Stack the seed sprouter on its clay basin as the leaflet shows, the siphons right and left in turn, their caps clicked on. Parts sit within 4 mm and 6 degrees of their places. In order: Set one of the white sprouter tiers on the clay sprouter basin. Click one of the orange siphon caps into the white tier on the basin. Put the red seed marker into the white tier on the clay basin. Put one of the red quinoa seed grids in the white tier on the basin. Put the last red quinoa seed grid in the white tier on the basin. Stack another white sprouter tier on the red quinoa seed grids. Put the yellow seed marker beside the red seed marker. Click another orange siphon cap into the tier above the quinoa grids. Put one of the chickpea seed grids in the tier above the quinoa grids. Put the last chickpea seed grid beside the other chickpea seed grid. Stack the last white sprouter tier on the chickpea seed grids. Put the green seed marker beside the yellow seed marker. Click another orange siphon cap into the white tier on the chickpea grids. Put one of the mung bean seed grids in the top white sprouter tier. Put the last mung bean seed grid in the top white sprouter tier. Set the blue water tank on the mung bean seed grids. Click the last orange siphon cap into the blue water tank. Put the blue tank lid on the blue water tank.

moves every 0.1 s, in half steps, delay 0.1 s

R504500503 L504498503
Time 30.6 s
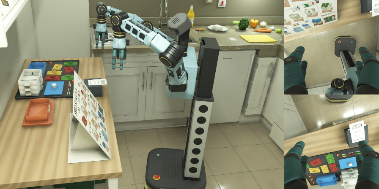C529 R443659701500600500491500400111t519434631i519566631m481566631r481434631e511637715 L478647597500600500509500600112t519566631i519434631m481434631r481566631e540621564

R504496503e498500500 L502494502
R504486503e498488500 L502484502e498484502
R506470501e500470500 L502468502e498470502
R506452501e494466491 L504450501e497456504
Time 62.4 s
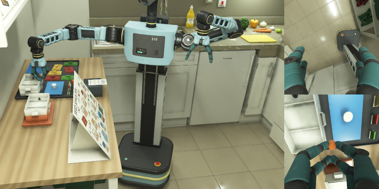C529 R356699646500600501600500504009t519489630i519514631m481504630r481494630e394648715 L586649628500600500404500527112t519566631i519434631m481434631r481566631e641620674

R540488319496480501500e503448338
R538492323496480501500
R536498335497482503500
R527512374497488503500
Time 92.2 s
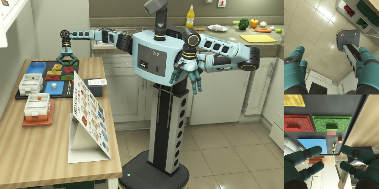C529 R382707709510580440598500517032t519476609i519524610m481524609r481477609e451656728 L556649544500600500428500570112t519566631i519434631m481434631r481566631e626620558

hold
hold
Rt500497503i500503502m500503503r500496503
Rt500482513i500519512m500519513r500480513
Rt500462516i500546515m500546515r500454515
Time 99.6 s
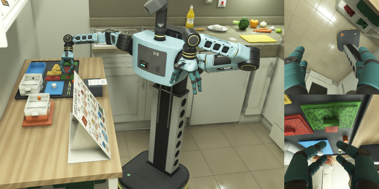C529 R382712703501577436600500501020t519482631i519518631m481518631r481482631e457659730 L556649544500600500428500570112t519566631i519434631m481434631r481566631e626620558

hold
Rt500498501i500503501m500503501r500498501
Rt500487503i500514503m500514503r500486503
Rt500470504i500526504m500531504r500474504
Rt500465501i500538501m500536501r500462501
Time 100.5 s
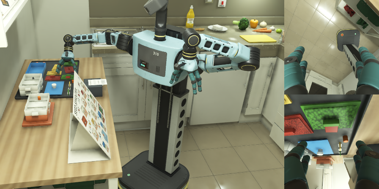C529 R382712703500577436600500501108t519438632i519563632m481563632r481437632e457659730 L556649544500600500428500570112t519566631i519434631m481434631r481566631e626620558

hold
R502506500t500511500i500489500m500489500r500511500
R502512500
R502520500t500510499i500489499m500489499r500511499
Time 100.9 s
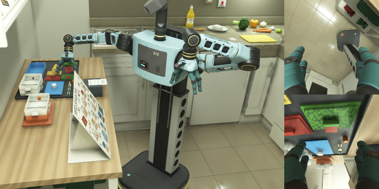C529 R382713703500577436600500501103t519441632i519560632m481560632r481440632e457659730 L556649544500600500428500570112t519566631i519434631m481434631r481566631e626620558

R500522500t500510499i500490499m500490499r500510499
R500524500t500511498i500490499m500490499r500510499
R500524500t500512492i500488493m500488493r500512493
R502522500t500515485i500487487m500487487r500513487
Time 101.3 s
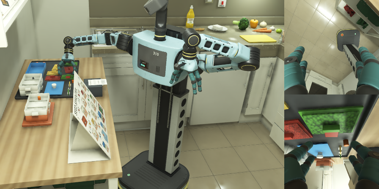C529 R382716703501577436600500501076t519455630i519547631m481547631r481453631e456660730 L556649544500600500428500570112t519566631i519434631m481434631r481566631e626620558

R502520500t500515484i500483483m500483483r500517483
R502514500t500512487i500487485m500486485r500514485
Rt500500499i500500499m500500499r500500499
Rt500503499i500496499m500496499r500504499
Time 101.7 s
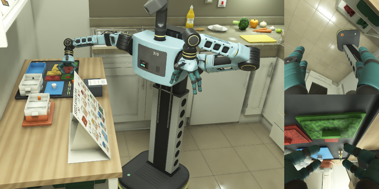C529 R382719703501577436600500501041t519472612i519529614m481529614r481471614e455660729 L556649544500600500428500570112t519566631i519434631m481434631r481566631e626620558

Rt500501499i500499499m500500499r500500499
Rt500504497i500494496m500494496r500506496
Rt500504497i500494496m500494496r500506496
Rt500500499i500499497m500498497r500502497
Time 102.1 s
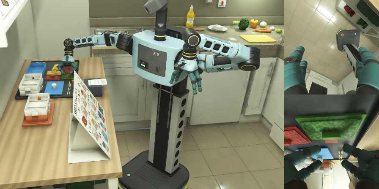C529 R382720703500577436600500501037t519474612i519527613m481527613r481473613e455661729 L556649544500600500428500570112t519566631i519434631m481434631r481566631e626620558

Rt500500499i500500499m500500499r500500499
R502500500t500499500i500501499m500501499r500499499
R502506500m500501499r500499499
R502514498
R502518498
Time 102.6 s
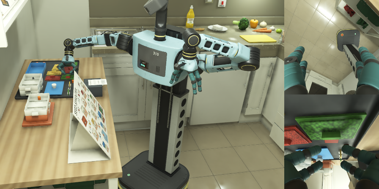C529 R382720703500577436600500501035t519474611i519526611m481526611r481474611e455661729 L556649544500600500428500570112t519566631i519434631m481434631r481566631e626620558

R502520498
R500516500
hold
R502504500
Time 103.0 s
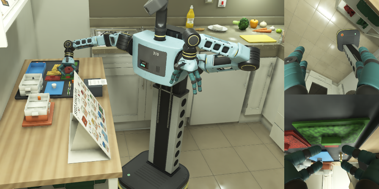C529 R382723703500576436600500501036t519474611i519526611m481526611r481474611e455661729 L556649544500600500428500570112t519566631i519434631m481434631r481566631e626620558

hold
hold
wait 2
R500502500
hold
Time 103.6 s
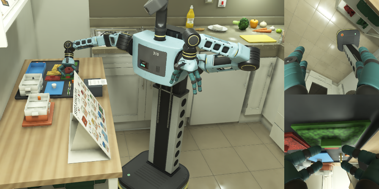C529 R382723703500577436600500501036t519474611i519526611m481526611r481474611e455661729 L556649544500600500428500570112t519566631i519434631m481434631r481566631e626620558

R500504500
hold
R502504500
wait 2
Rt500499500i500501500
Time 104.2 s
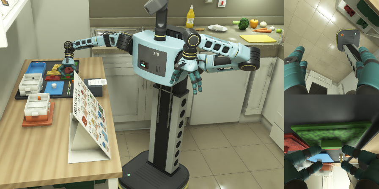C529 R382724703500577436600500501036t519474611i519526611m481526611r481474611e454662728 L556649544500600500428500570112t519566631i519434631m481434631r481566631e626620558

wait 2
Rt500510499i500490499m500490499r500510499
R502504500498500500500
Rt500509499
R502502500t500501499i500499499m500498498r500502498
Rt500501498i500497497m500498497r500502497
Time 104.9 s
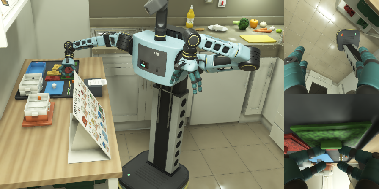C529 R382724703500577436600500501021t519482610i519519610m481518610r481482610e454662728 L556649544500600500428500570112t519566631i519434631m481434631r481566631e626620558

Rt500502498i500496497m500497497r500503497
hold
Rt500503499
R500502500i500496499
hold
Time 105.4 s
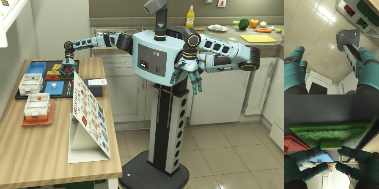C529 R382724703500576435600500501019t519483608i519518608m481515607r481485607e454662728 L556649544500600500428500570112t519566631i519434631m481434631r481566631e626620558

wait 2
R500498500
R502492498
R502486498
R501480496
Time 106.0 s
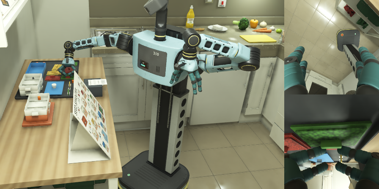C529 R382724703500576435600500501018t519483609i519518608m481515607r481485607e454662728 L556649544500600500428500570112t519566631i519434631m481434631r481566631e626620558

R501474496i500498499m500500501r500500501
R501472496
R502470498
R502472498
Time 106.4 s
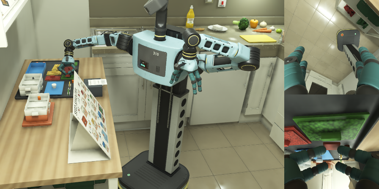C529 R382720702500576435600500501018t519483609i519518609m481515608r481485608e455660729 L556649544500600500428500570112t519566631i519434631m481434631r481566631e626620558

hold
R502488498
hold
hold
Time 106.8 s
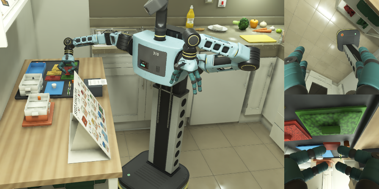C529 R382717702500576435600500501018t519483609i519518609m481515608r481485608e456659730 L556649544500600500428500570112t519566631i519434631m481434631r481566631e626620558

hold
R500500502518498501500
R500502502539498502500
R500506502561498502500e504456510
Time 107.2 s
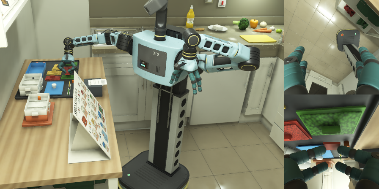C529 R382717702500579438600500501018t519483609i519518609m481515608r481485608e456659730 L556649544500600500428500570112t519566631i519434631m481434631r481566631e626620558

R502508502573496502500
R502508502582496502500
R502508502586496504500
R500510502588496503500t500502500i500496498e463450486
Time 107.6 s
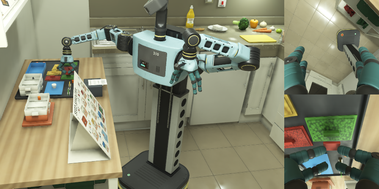C529 R382719704501596472600500503018t519483609i519518609m481515608r481485608e456651731 L556649544500600500428500570112t519566631i519434631m481434631r481566631e626620558

R500512502588496503500m500499500r500501500e449464476
R500512502588496503500i500495497m500499499r500501499
R500512502588496503500t500503498m500498499r500502499
R500512502580496503500t500504498i500495497
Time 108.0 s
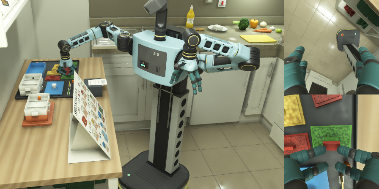C529 R382721705499598518600500505018t519483610i519517609m481514607r481486607e449645728 L556649544500600500428500570112t519566631i519434631m481434631r481566631e626620558

R500510502569496502500
R500506502549498502500
hold
R502500502t500503498
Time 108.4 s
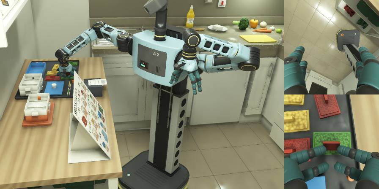C529 R381723706497586551600499506018t519483609i519518609m481513607r481487607e439643721 L556649544500600500428500570112t519566631i519434631m481434631r481566631e626620558

Rt500502499i500496499m500501501r500499501
hold
hold
Ri500496498
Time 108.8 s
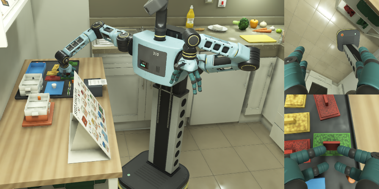C529 R382723707497584554600499506018t519483610i519517609m481513608r481487608e437643720 L556649544500600500428500570112t519566631i519434631m481434631r481566631e626620558

hold
R502490500
R502472498
R499460480502480502500
R494460450503446506500
R488466419506412509500e516494513
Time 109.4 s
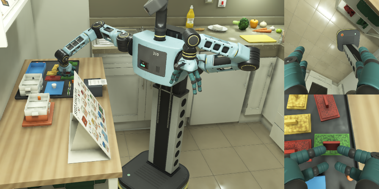C529 R381720706496584554600499508018t519483610i519517609m481514608r481486608e438643721 L556649544500600500428500570112t519566631i519434631m481434631r481566631e626620558

R485472397506388511500e523494518
R482476383506374513500
R481478377506368513500i500496497
R481478375506364513500t500503499
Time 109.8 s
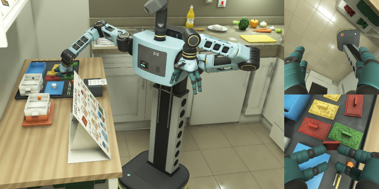C529 R378715692466582546583503556018t519483610i519517609m481514608r481486608e441642723 L556649544500600500428500570112t519566631i519434631m481434631r481566631e626620558

R479478376506364513500t500503498i500495497m500499499r500501499e530484519
R479478378506362513500
R477478378506362513500
R475478378502362514500
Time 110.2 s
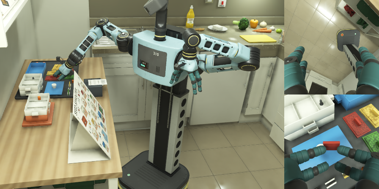C529 R374712672439578514525503597018t519483610i519517609m481513607r481487607e444640725 L556649544500600500428500570112t519566631i519434631m481434631r481566631e626620558

R476478380500362512500t500504498i500495497
R475480389496372513500
R476480405492390512500e469470475
R476482421490408510500e462482470
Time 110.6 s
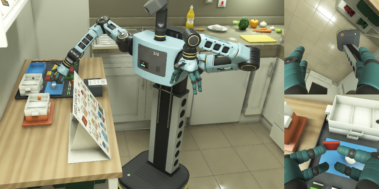C529 R371710653441575470454500589018t519483609i519517609m481513607r481487607e444635725 L556649544500600500428500570112t519566631i519434631m481434631r481566631e626620558

R474482431487422508500e466514477
R471482428487420506500
R470482418487412506500
R474480407487402506500t500503498
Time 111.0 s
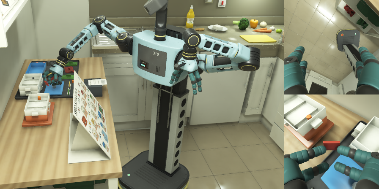C529 R367708641460572443419502559018t519483609i519518609m481513607r481487607e439636721 L556649544500600500428500570112t519566631i519434631m481434631r481566631e626620557

R476478407485402507500t500502499i500496498m500501501r500499501
R478476408485406507500
R482478416487416506500e424544389 Le500500500
R489490437491438506500t500503498i500495497e446550408
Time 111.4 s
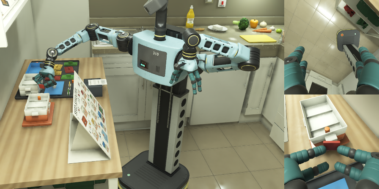C529 R364706627492568427401502512018t519483609i519517609m481513607r481487607e427645710 L556649544500600500428500570112t519566631i519434631m481434631r481566631e626620557

R495506460494460503500m500499499r500501499e469562434
R499518482496478501500e489564461
Rt500502499i500496498m500501500r500499500
hold
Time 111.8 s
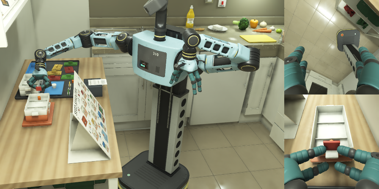C529 R363705618513565425401500483018t519483609i519517609m481513607r481487607e420653697 L556649544500600500428500570112t519566631i519434631m481434631r481566631e626620558

R500502502
hold
hold
hold
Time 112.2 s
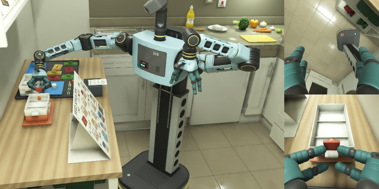C529 R362707618514564425402500482018t519483610i519517609m481514607r481486607e420656696 L556649544500600500428500570112t519566631i519434631m481434631r481566631e626620557

R503504495498498500500e499518492
R502512498496498499500e504538489
R502520498496498499500e506546487
R500520502
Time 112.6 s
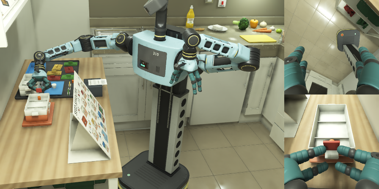C529 R362707617515563424402500481018t519483610i519517609m481514607r481486607e420658696 L556649544500600500428500570112t519566631i519434631m481434631r481566631e626620557

R502516502
R502508502
hold
hold
